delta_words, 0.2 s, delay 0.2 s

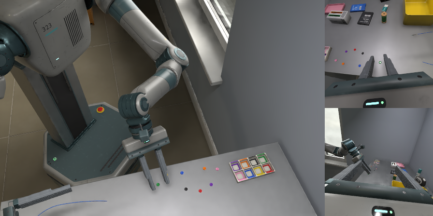R -225 695 207, 92 7 37, 37 3 -93, 128. L -29 866 360, 26 79 -56, -90 0 -43, 36. Camera 899, -2 80 60, 100 2 0

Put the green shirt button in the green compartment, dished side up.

R right 0 tipaway 0 L left 2 down 6 away 1 tipaway 0 close 17
